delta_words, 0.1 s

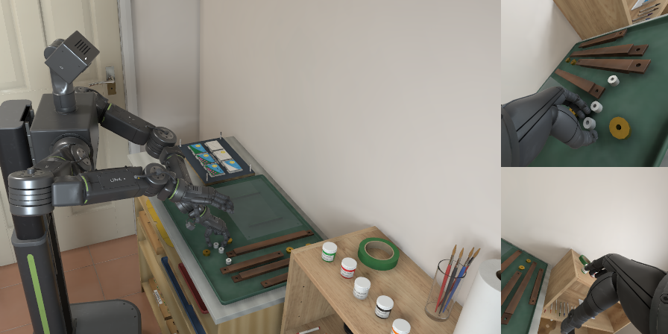R -53 843 1127, 42 91 5, 90 -42 10, 81, tips 13 -10 103, 18 89 104, 3 90 105, -11 90 102, -24 88 86. L -53 1141 1350, 0 100 0, -99 0 -11, 28, tips 13 -19 104, 20 -60 105, 5 -60 105, -8 -34 56, -18 -33 50. Base. Camera 2000, 3 52 85, 100 -6 0

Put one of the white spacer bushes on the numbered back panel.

R right 0t500500500i500500500m500500500r500500500l500500500 L right 0 open 1t500500500m500500500r500500500l500500500 B500500500
